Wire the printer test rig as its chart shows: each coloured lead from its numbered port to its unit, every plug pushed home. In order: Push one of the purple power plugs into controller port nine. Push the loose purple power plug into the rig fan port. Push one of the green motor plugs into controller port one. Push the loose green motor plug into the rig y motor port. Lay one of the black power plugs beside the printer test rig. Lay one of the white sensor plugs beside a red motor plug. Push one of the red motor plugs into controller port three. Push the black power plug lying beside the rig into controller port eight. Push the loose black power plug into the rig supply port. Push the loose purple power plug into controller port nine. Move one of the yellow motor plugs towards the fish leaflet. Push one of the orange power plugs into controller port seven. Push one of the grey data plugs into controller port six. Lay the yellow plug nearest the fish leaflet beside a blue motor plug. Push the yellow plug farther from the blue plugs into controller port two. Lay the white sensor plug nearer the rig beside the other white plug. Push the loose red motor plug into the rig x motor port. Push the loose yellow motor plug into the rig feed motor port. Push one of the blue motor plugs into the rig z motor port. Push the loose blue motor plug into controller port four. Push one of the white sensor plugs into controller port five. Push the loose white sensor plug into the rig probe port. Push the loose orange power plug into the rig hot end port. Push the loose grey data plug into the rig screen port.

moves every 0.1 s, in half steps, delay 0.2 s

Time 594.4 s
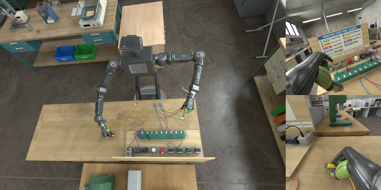C563 R368868326562577484476499403005t516532625i515560626m507545563r490543556l478542551e342824433 L535817361456580460501545589053t515500624i515407626m506456574r490460566l479461559e578779474

R500498502t499495500i499506500m500499505r500498503l500499503 L462512504505492495500t500486500i500510500
Ri499503500m500497506r500498507 L463512502505492495500t500488500i500511500
Rt499499500m500500505r500500504l501499505 L463512502505492495500t500491500i500512500
R500494502t499500500m500501504r500500503 L452518504507490495500t500492500i500513500
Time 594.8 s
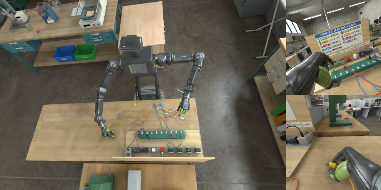C563 R368868325562577484476499403014t516526624i515567626m507543567r490541560l478541553e342825433 L526821362461584461497541591028t515482624i515422626m506456574r490460566l479461559e578779471

R498488502t499501500m500500505r500500502l500500503 L429528506510486492500t500491500i500506500
R491476502l500500502 L411532504513482488500t500497500i500506500
R487458503m499500502r500500502 L405534505515480489500t500496500
R481440512498498502500m499501501r500500502 L405536505515480489500t500497499i500507499
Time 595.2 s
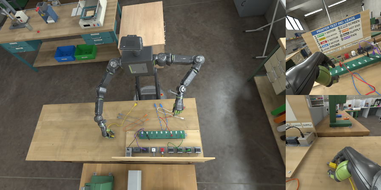C563 R368866326562577484476499403013t515527624i515567626m507543572r490541563l478540557e342824433 L515826363468587463492536593014t515473625i515433626m506456574r490460566l479461559e577780464

R475424532488494508500l500500501 L407538507517482489500t500498500i500501500e451522382
R471418551483490513500m500500501r500499501 L409536508517482489500i500499500e437518379
R469420563481490514500r500499501 L409536508517482489500
R469424569479490514500l501499501 L407538507517482489500
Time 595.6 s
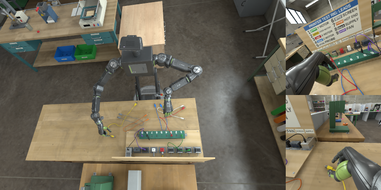C563 R362851331558579481480491402013t515527624i515567626m506544574r490541565l478540559e332819440 L493836364481594471480525595009t515471624i515437626m506456574r490460566l479461559e566786435

R471426572479490512500 L407538505519484490500
R471426572479490512500 L409538504519484490500e390524410
R469426571477492512500 L411538504518484492500e385520423
R472430568479492512500 L415538505518484492500
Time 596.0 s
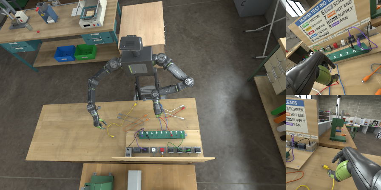C563 R355836345551581472488474404013t515527624i515567626m506543574r490540566l479539560e319811457 L473844365491598482469514594010t515471625i516436626m506456574r490460566l479461559e545792413

R477440561482492508500 L429534506516486493500
R483446552484494507500e470394555 L442530504513488495500
R491454543487494505500e479372534 L456528503511492496500
R493464531491496504500e490386518 L475526503509494498500
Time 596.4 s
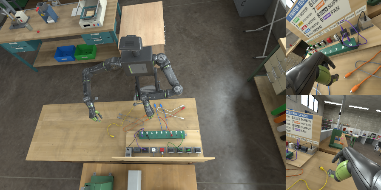C563 R349824357547580463494461408013t515527624i515567626m506543574r490540566l479539560e312798469 L459851366498600492461506592010t515471625i516436626m506456574r490460566l479461559e529796404

R492476521493498503500e500426512 L492526500506496499500
R490476518493500503500 L496526499504496499500
R492484519495500503500 L496520501504496499500
R496488511 L497508504
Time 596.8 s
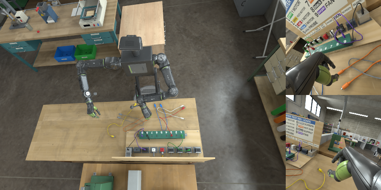C563 R347818362545579459498455411013t515527624i515567626m506543574r490540566l479539560e310774475 L454857366500600499457501590010t515471625i516436626m506456574r490460566l479461559e519800402

R501496506
hold
hold
hold
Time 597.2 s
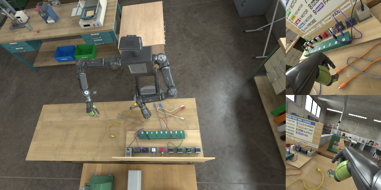C563 R346816364544579457498453412013t515527624i515567626m506543574r490540566l479539560e310771477 L453860366500600500455500589010t515471625i516436626m506456574r490460566l479461559e517801402

hold
R505496503 L504498501
hold
L504498501
hold
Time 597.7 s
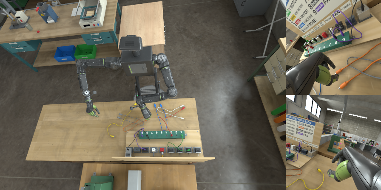C563 R347816364544579458498454411013t515527624i515567626m506543574r490540566l479539560e310771477 L453860366500600500455500589010t515471625i516436626m506456574r490460566l479461559e518801402

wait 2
Rt500497501i500504501m500500503
Rt500487502i500515502m499500516
Rt500473501i502527501m498518538
Rt500467498i505530498m498551546
Rt500474497i508523497m500556533
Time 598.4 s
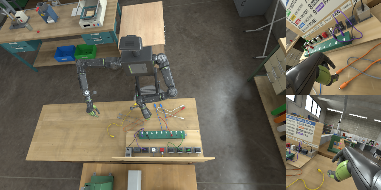C563 R346816364544579458498453412026t515519626i515577628m506542585r490540566l479539560e310771477 L453860366500600500455500589010t515471625i516436626m506456574r490460566l479461559e518801402

Rm502542512
Rm502521500
hold
hold
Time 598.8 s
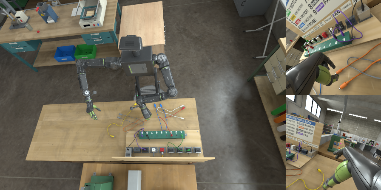C563 R347816364544579458498453412096t515489624i522604625m505598626r490540566l479539560e310771477 L453860366500600500455500589010t515471625i516436626m506456574r490460566l479461559e518801402

hold
Rt500516501i501488500m500488500 L509516496
L514532491500502500500
Rt500514501i500489500m500488500 L514538493
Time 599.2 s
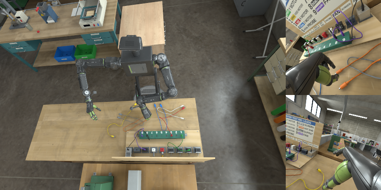C563 R347816364544579458498453412096t515489623i523604625m506606625r490540566l479539560e310771477 L453860366500600500455500590010t515471625i516436626m506456574r490460566l479461559e518802402

Rt500512500i500489500m500488500 L507532497498502502500
Rt500513500i500487500m500488500 L502524500498502502500e500506502
Rt500512500i500489500m500488500 L502518502
Rt500510500i500488500m500488500
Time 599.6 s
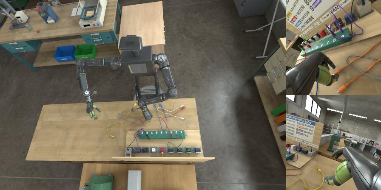C563 R347816364544579458498453412063t515509625i524586626m506589625r490540566l479539560e310771477 L455868364500600500457500590010t515471625i516436626m506456574r490460566l479461559e519805403

Rt500509500i500488500m500488500
Rt500509500i500489500m500488500 L504504503
Rt500503500i500494500m500495500
Rt500504500m500495500 Li499500500
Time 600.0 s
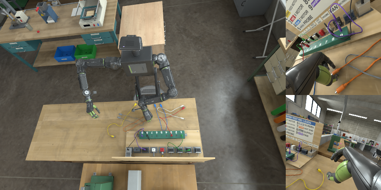C563 R346816364544579458498453412035t515522625i524571626m506573625r490540566l479539560e310771477 L455869364500600499457500590010t515471624i515435626m506456574r490460566l479461559e519805403

Rt501503499i500498499m500498499 Lt500495500i500506500
Rt500502500i500499500m500498500 L504502503
Rt500501500 L504500503t501494500i501507500
Lt500495500i501508500
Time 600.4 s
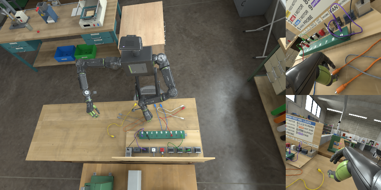C563 R346816364544579458498453412024t515527624i524566625m506567625r490540566l479539560e310771477 L455869364500600499457500590008t515469625i515437626m506456574r490460566l479461559e519805403

Lt500495500i501508499
Lt500499500i501506499
Lt501493498i502509497m500500499
Lt501488495i502513495m500500497r500500497l500499498
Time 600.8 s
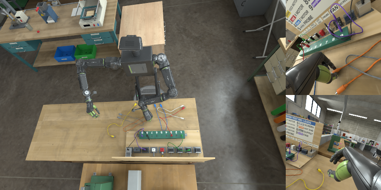C563 R347816364544579458498453412024t515527625i524566626m506567625r490540566l479539560e310771477 L455869364500600499457501590001t515465625i516442627m506456574r490460566l479461559e519805403

Lt502484494i503516493l501500497
Lm500500497r500500497l501499497
Lt502484495i503516494m500500497r500500497l501499498
L501496504m500500497l500500498
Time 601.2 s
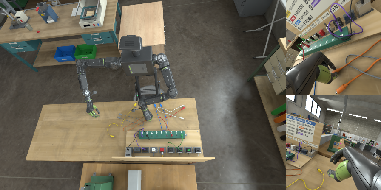C563 R347816364544579458498453412024t515527625i524566626m506567625r490540566l479539560e310771477 L455869364500600499457501590000t515464624i516444626m506456571r491460563l479461557e519805403

L502490502m500500497r500500497l500500498
L502480500
L502472502i502517494m500500497r500500497l500499498
L502464502
